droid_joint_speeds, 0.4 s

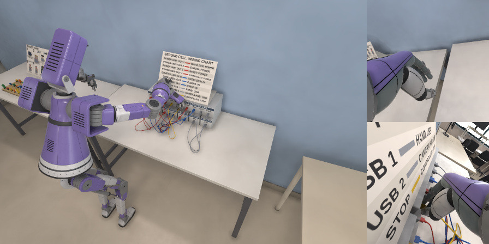R joints 87 35 -65 62 31 -101 115, 607 -372 126, 10 -1 -99, -7 -100 1, 4, tips 16 34 124, 25 54 127, 6 52 125, -10 42 56. L joints 66 67 -48 125 38 -92 88, 474 309 192, 7 -6 -100, -78 -62 -2, 25, tips 15 -27 125, 23 -67 126, 6 -67 125, -10 -40 66. Torso joints 468. Base. Camera -443 -939 1113, 64 33 -69, 43 -90 -3

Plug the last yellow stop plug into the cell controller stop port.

[-0.02, 0.04, 0.01, 0.08, 0.01, -0.03, 0.02, 1.00, 0.000, 0.004, -0.002, -0.002, -0.005, -0.001, 0.000, 0.000, 0.000, 0.000, 0.002, -0.002, 0.00, 0.00, 0.00, 0.01, 0.00, 0.00, 0.00, 0.74, 0.000, 0.000, 0.000, 0.000, 0.000, 0.000, 0.000, 0.000, 0.000, 0.000, 0.000, 0.000, 0.000, 0.000, 0.000, 0.000]
